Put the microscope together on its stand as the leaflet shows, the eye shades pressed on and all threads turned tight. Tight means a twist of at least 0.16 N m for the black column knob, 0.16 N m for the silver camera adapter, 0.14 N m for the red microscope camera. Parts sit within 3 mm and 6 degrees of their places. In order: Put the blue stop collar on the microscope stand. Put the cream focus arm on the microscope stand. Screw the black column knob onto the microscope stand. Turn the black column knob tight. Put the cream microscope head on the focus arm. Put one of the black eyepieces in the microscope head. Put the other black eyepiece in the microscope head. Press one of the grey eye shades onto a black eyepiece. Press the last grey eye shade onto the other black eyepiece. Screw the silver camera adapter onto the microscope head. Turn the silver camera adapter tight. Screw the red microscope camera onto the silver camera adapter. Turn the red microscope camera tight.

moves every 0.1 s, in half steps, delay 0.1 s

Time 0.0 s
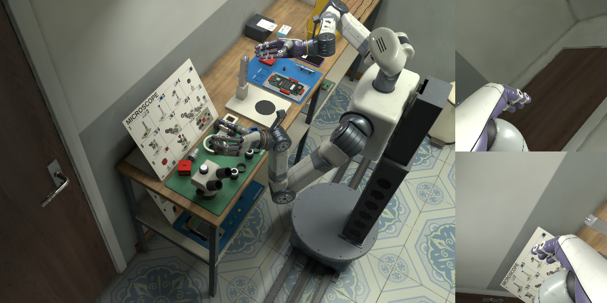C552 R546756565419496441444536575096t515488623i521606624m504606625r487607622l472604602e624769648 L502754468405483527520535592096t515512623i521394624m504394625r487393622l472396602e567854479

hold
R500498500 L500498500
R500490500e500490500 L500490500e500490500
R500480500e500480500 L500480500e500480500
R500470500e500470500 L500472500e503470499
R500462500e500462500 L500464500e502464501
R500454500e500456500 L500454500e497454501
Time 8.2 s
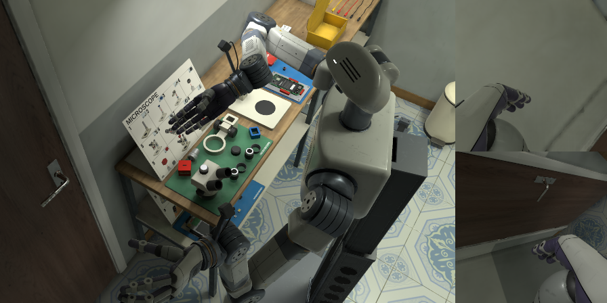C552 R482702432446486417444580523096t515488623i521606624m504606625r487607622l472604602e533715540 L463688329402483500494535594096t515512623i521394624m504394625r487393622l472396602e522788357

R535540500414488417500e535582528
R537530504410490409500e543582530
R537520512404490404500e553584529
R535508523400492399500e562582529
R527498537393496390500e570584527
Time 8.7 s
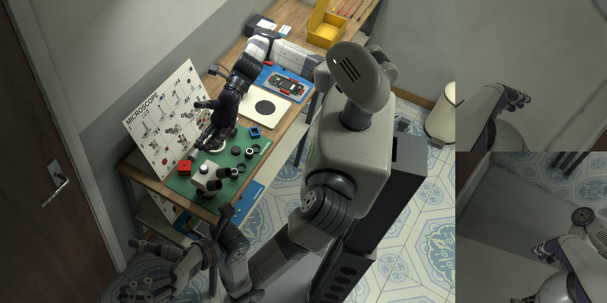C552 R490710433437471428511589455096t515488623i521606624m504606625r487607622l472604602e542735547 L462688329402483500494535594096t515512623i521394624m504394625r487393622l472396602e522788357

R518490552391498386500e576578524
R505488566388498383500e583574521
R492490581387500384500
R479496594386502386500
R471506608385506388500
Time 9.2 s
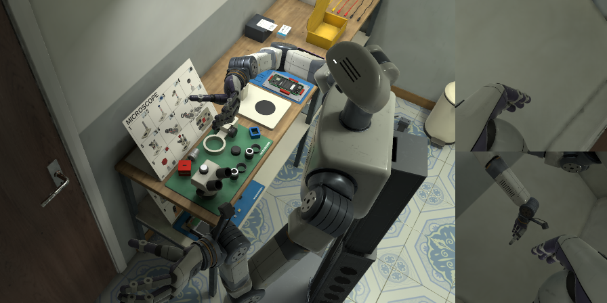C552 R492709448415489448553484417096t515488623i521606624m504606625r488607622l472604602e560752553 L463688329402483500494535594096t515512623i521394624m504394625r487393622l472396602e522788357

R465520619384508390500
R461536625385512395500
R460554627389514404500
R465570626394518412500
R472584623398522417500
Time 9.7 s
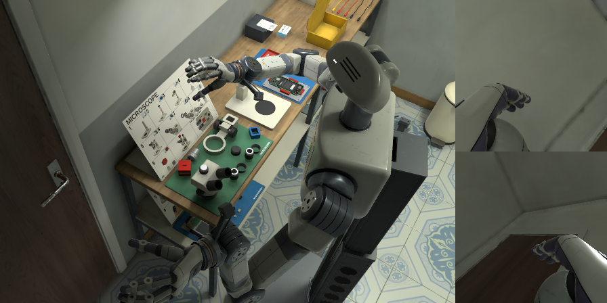C552 R485715473416519449497405470096t515488623i521606624m504606625r488607622l472604602e583761557 L463688329402483500494535594096t515512623i521394624m504394625r487393622l472396602e522788357

R480594616404524422500
R490600608410528428500e567488509
R501600596421528437500
R508598584431528443500
R515590569441528451500
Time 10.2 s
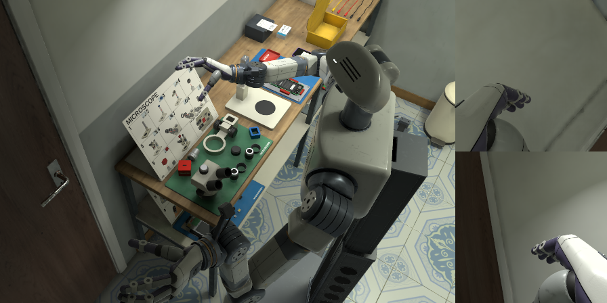C552 R480739503423529443439442554096t515488623i521606624m504606625r488607622l472604602e600761558 L463688329402483500494535594096t515512623i521394624m504394625r487393622l472396602e522788357

R519578555451526457500
R520568544460522465500
R517554534470518473500
R515540525477514480500
R510524515487510487500
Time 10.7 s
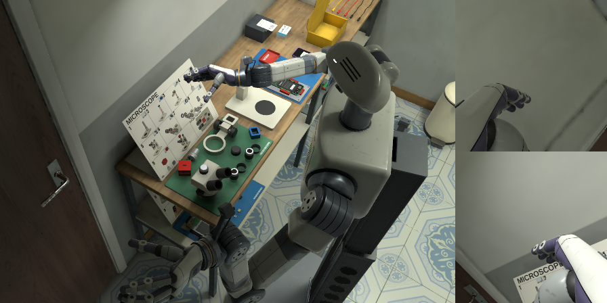C552 R484757517422533446441492580096t515488623i521606624m504606625r487607622l472604602e609758559 L463688329402483500494535594096t515512623i521394624m504394625r487393622l472396602e522788357

R505512508
hold
hold
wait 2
Ri501500500m501500500r500484501l500495502
Ri502500500r500456492l502471507
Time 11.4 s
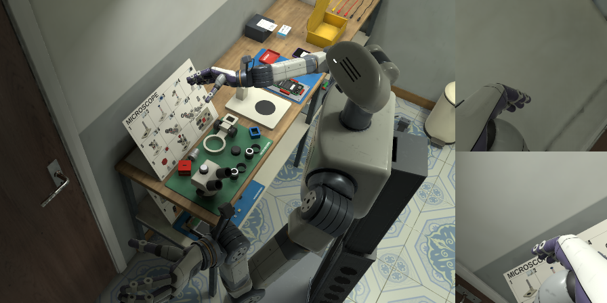C552 R485761519422534448444500583096t515488623i521606624m504606625r488606622l472604602e610757559 L463688329402483500494535594096t515512623i521394624m504394625r487393622l472396602e522788357

Rm502500500r502437465l506442492
Ri502500500r503451448l507441464
Rr502477457l505465455
Rl501492467
Rl500501488
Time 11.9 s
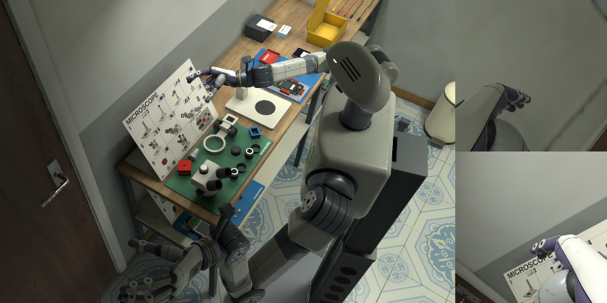C552 R485761519422534448444500583096t515488623i524605624m506606625r490539572l479538569e610757559 L463688329402483500494535594096t515512623i521394624m504394625r487393622l472396602e522788357

R500502500t500503501i500496501m500496500r500501495l500501494
R517518507501502498500t500512501i500485501m500488500
R536538517501504494500m500488500e542476504
R558560527503506490500t500513500i500489500m500488500e563464503
R571570533504508489500t500504500m500495500e574462497
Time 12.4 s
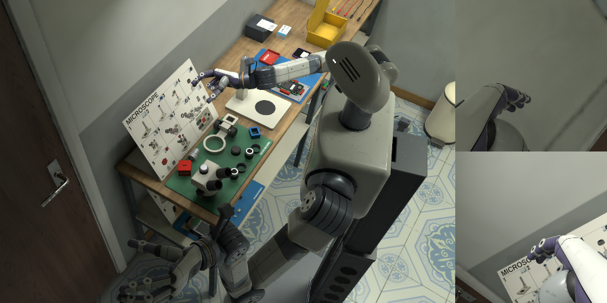C552 R489765521422536449446500584079t515499624i524591626m506595625r490540566l478539560e613756559 L462688329402483500494535594096t515512623i521394624m504394625r487393622l472396602e522788357

R576578536505510487500t500506500i500497500m500495500e576470489
R578582537506510485500t500505500i500499500m500499500e574476481
R576584536507512483500t500513500i500495500m500495500r500500499l501500498e573486476
R576582536507512483500t500504500i500498500m500498500r501500500l501500500e567492470
R578582537508514482500t500498500i500501500r500500501
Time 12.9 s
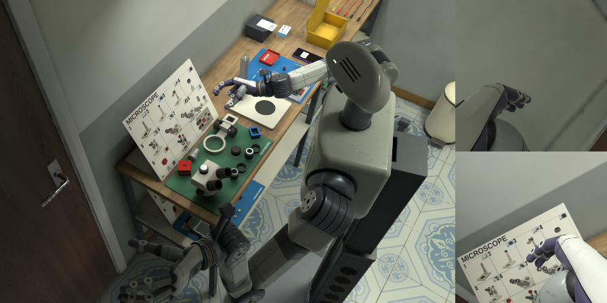C552 R508785530423548458453502588062t515510624i524586626m506588625r490540565l479539559e631749556 L463688329402483500494535594096t515512623i521394624m504394625r487393622l472396602e522788357

R580582538508514482500i500502500r500500501
R579582535507514481500
R578582537507514481500e559516447
R576584536509514480500e554516448
R576584536508512482500
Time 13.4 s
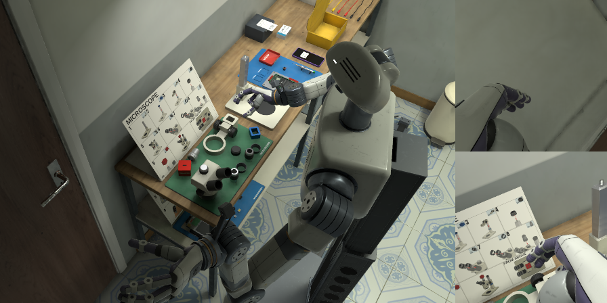C552 R527805540427562470464502593066t515506624i524587626m506588625r490540566l479539560e647750546 L463688329402483500494535594096t515512623i521394624m504394625r487393622l472396602e521788357

R575586535508512482500
R574588537507512483500
R568588534506512485500e524520459
R562590529505510487500
R544590524504508489500
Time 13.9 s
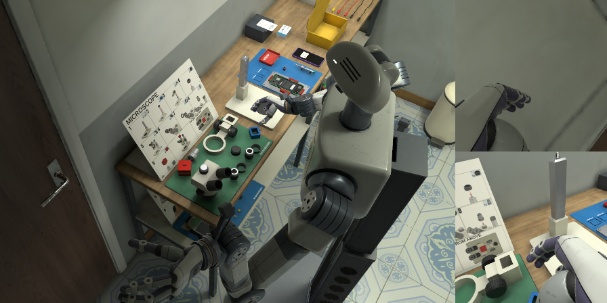C552 R545827549434573481473501596066t515506624i524587626m506588625r490540566l479539560e656754534 L463688329402483500494535594096t515512623i521394624m504394625r487393622l472396602e522788357

R525586517503506490500
R508558510
R502528504502502497500e490516497
hold
hold
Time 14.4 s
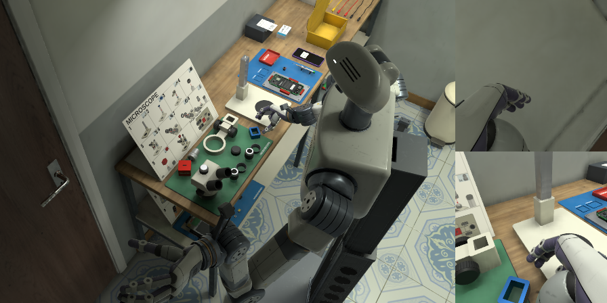C552 R549841552437577485477500597066t515506624i524587626m506588625r490540566l479539560e656763527 L462688329402483500494535594096t515512623i521394624m504394625r487393622l472396602e522788357

hold
hold
R490516497
R481534493
R476544490500502500500
R477542491
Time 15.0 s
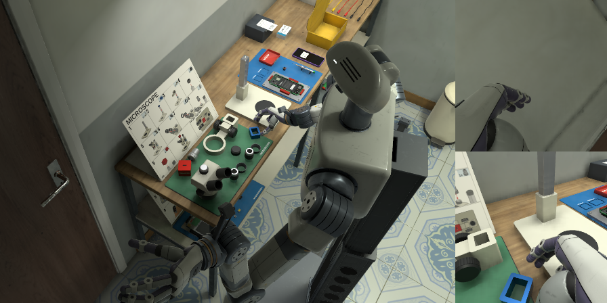C552 R547845551437577485477500597066t515506624i524587626m506588625r490540566l479539560e654766527 L463688329402483500494535594096t515512623i521394624m504394625r487393622l472396602e522788357

R482536492
R485526494
R491514495
hold
hold
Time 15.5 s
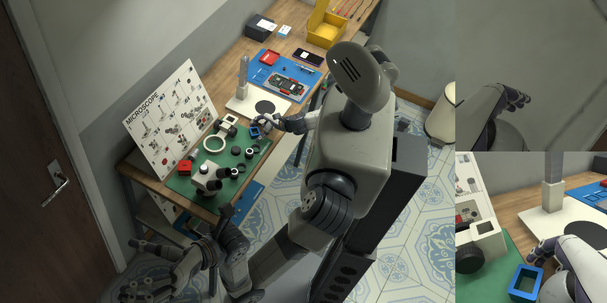C552 R543852549437577486478500597066t515506624i524587626m506588625r490540566l479539560e649773523 L463688329402483500494535594096t515512623i521394624m504394625r487393622l472396602e522788357

hold
Rt500505500i500496500m500495500
hold
Rt500505500i500496500m500495500
Rt500505500i500495500m500495500
Rt500504500i500495500m500495500
Rt500504500i500495500m500495500
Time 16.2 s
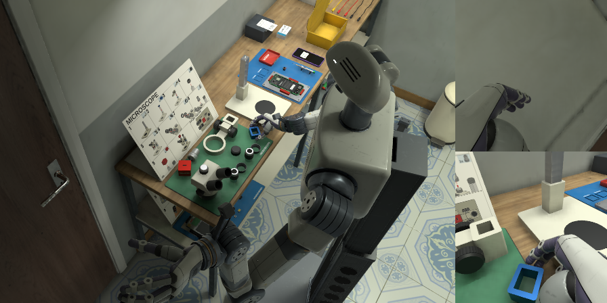C552 R543852549437577486478500597056t515512624i524583626m506582625r490540566l479539560e649774523 L463688329402483500494535594096t515512623i521394624m504394625r487393622l472396602e522788357

Rt500504500i500495500m500495500
Rt500504500i500495500m500495500
Rt500504500i500494500m501500500
Rt500501500i500499500m500499500
R500500500t501512498i499495499m500494498r500500498l500500499
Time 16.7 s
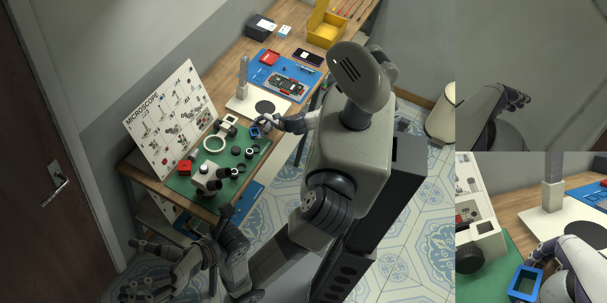C552 R544852549437577486478500597045t515516625i524575626m506576626r490540566l479539560e649774523 L463688329402483500494535594096t515512623i521394624m504394625r487393622l472396602e522788357

Rt502524495i499489498m500488497r500500497l500500497
Rt502532491i498484496m500485495
Rt502530492r500500497
Rt502531491i498483496m499484495r500500497l501501498
Rl501501498
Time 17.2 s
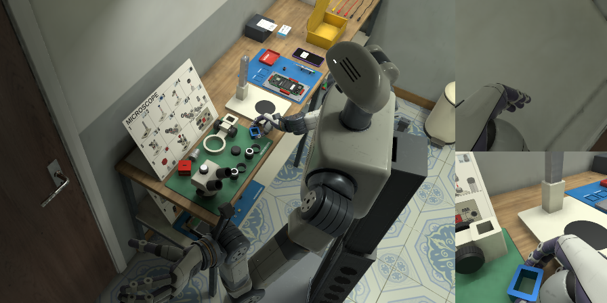C552 R543852549437577486478500597041t515519624i523575625m507575625r490540563l479540557e649774523 L463688329402483500494535594096t515512623i521394624m504394625r487393622l472396602e522788357

Rr500500497l501501498
Rr500500497l500500498
hold
R500496500r500501497l500500498
R501474503500502500500e506480522
R499448506500504500500
R495422520500510500500r499501499l500501499
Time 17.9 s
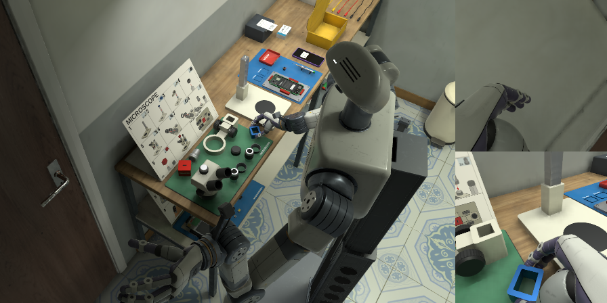C552 R544849550437577486478500598041t515519624i523575625m506575625r490541557l479541552e650772524 L463688329402483500494535594096t515512623i521394624m504394625r487393622l472396602e522788357

R490408536500516500500e504446551
R488398551500520500500e497444556
R484396558500524500500t503531491r500502499l500501499e491448555
R484398563500528500500e487456550
R482398566500530500500e480462546
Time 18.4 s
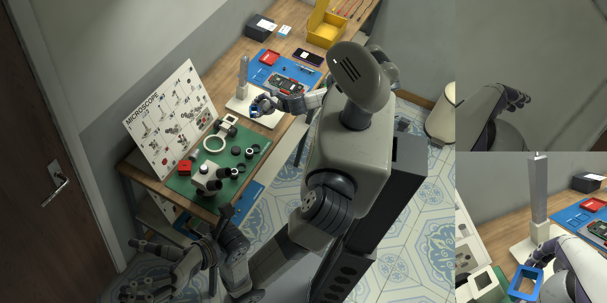C552 R541826560436577496494500600041t515519624i523575625m506575625r490542556l478542551e650760536 L463688329402483500494535594096t515512623i521394624m504394625r487393622l472396602e522788357

R483398569500532500500e476470541
R482398570500532500500e472476539
R482398570500534500500e465480540
R482402570500534500500e459482541
R481402572500532500500e454480542
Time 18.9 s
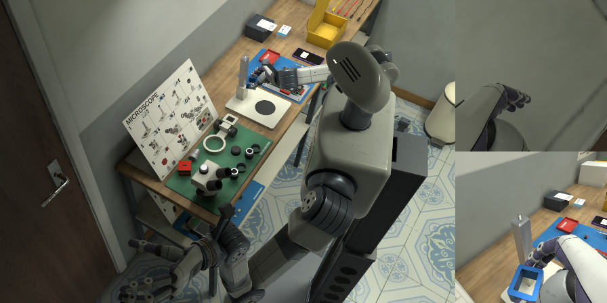C552 R537802578437577513521500598041t515519624i523575625m506575625r490543556l478542551e645753546 L463688329402483500494535594096t515512623i521394624m504394625r487393622l472396602e522788357

R481404572501530498500e450474545
R480404577501530498500e445468546
R480416577501528498500e446462545
R481454572500524500500e449460539
R482496562502518501500e458462531
